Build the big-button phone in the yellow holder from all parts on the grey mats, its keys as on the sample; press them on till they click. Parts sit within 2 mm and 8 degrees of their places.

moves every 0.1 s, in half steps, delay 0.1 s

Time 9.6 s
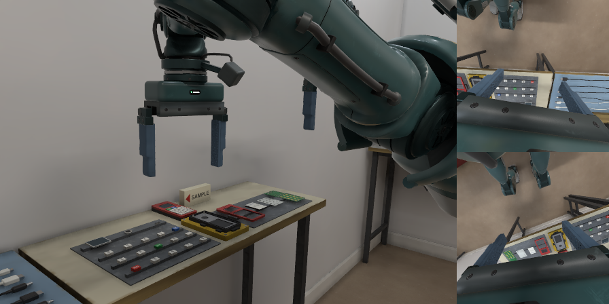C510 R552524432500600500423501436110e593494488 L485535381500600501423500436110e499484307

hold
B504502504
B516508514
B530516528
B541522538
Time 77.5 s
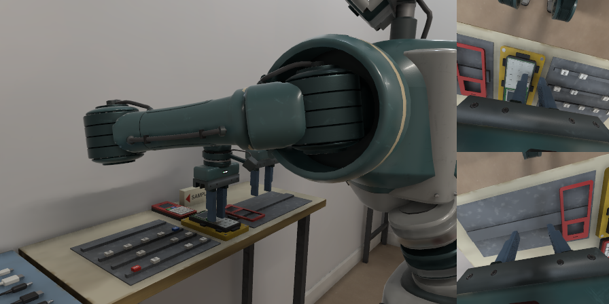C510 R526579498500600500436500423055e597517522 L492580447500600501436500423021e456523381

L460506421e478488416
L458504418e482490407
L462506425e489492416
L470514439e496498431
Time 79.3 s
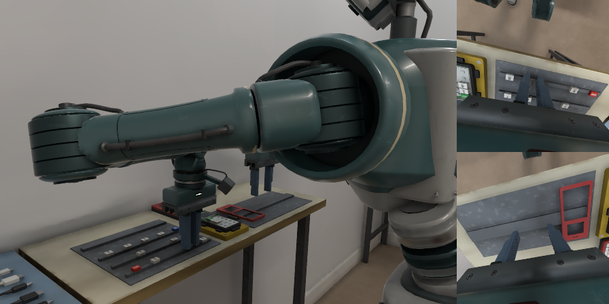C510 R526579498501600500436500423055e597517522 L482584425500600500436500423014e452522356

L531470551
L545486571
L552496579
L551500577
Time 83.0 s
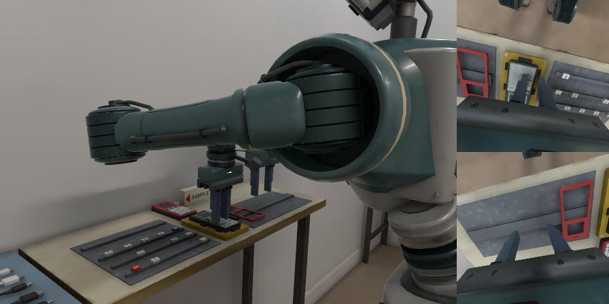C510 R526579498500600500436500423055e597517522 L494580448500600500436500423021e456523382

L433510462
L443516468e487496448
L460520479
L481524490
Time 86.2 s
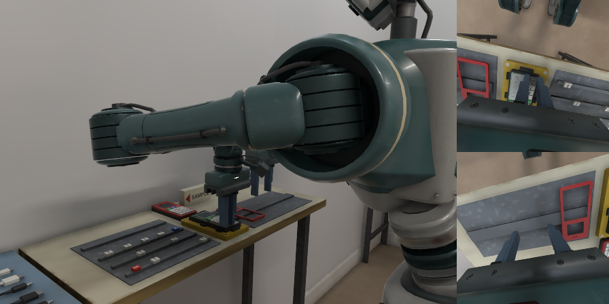C510 R526578498500600500436500423055e597517522 L500583449500600501436500423014e459524387

L500516500
hold
L502508499
L502502499
L502500499
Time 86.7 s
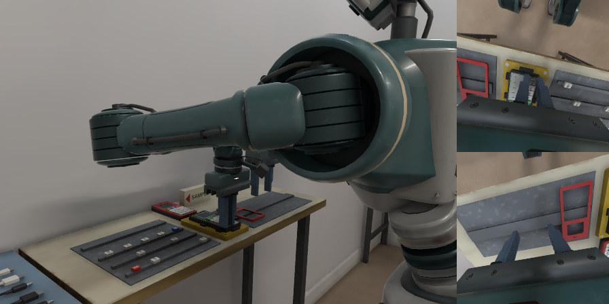C510 R526579498501600500436500423055e597517522 L500583449499600500436500423014e459524387

hold
hold
L500500500
L500500500500500500515
L500500500500500500507
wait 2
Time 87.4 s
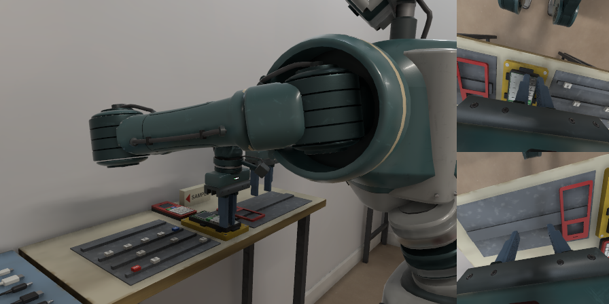C510 R526579498501600500436500423055e597517522 L500583448500600500436500423014e459525387

hold
hold
L500498500
L500488500
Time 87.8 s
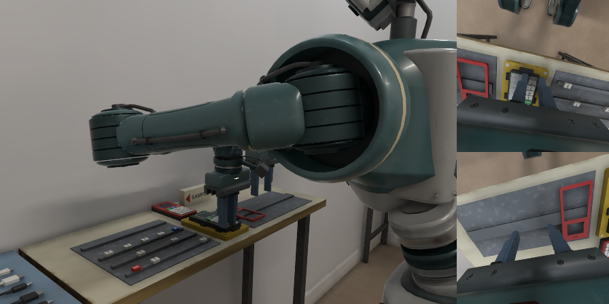C510 R526579498501600500436500423055e597517522 L500583448500600500436500423021e459525387

L496480498
L481486479
L464496456
L447500436
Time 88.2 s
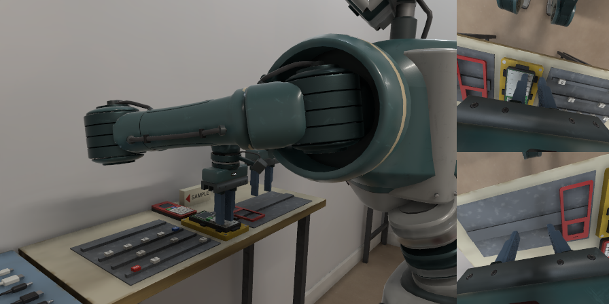C510 R526579498500600500436500423055e597517522 L496580444500600500436500423021e456523381

L435502422
L429504416e480486387
L429504416
L431502415
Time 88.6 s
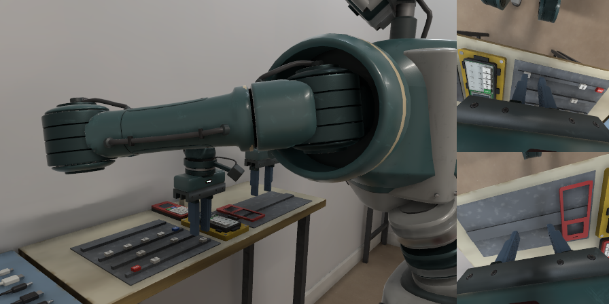C510 R526579498500600500436500423055e597517522 L482580427500600501436501423021e452521358

L430502413498498501500
L430502413
L430504418
L437506425
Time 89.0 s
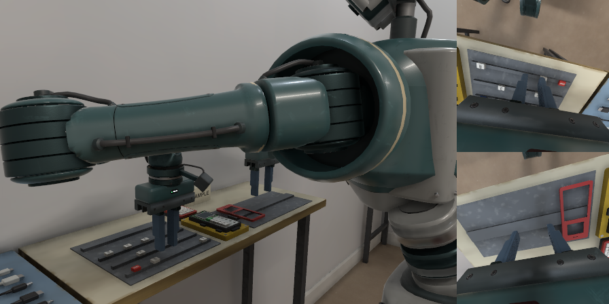C510 R526579498500600500436500423055e597517522 L468581408500600501436501423021e455519335

L448510437
L469520462
L489528485
L498520497
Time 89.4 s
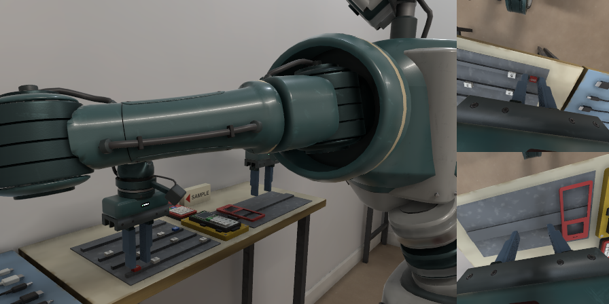C510 R526579498501600500436500423055e597517522 L461585400500600501436501423021e459518325

hold
hold
L501500502500500500489
hold
L500500500
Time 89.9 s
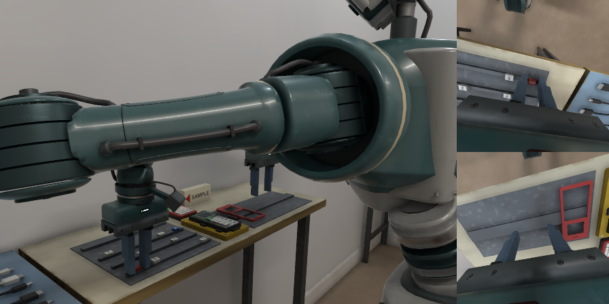C510 R526579498501600500436500423055e597517522 L461586400500600501436500423015e459519326

hold
L500496500
L504476507500500500496
L509456520500500500505e491484517
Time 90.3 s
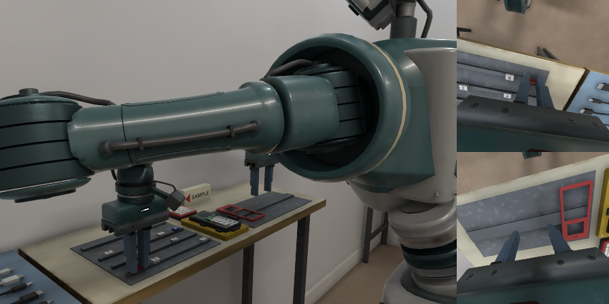C510 R526579498501600500436500423055e597517522 L461584400500600501437500423014e459518326

L526462550e479490549
L544482578e471504583
L553496594e471510604
L555498597e479510613
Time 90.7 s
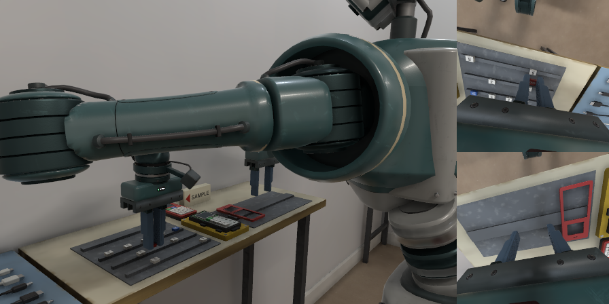C510 R526579498501600500436500423055e597517522 L469578414500600500436500423014e453518341

L554500596e488512608
L553500594e497508608
L553502594
L554500596
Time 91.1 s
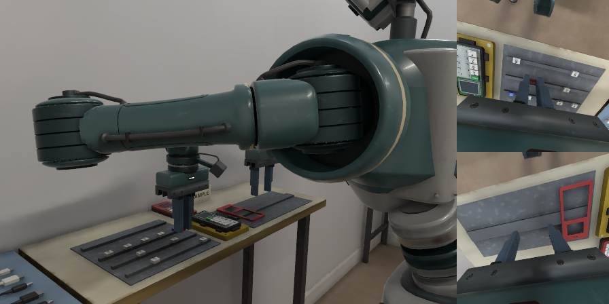C510 R526579498501600500436500423055e597517522 L480578435500600500436500423014e452520366

L553500594502502499500
L553500594
L550500589
L545502580
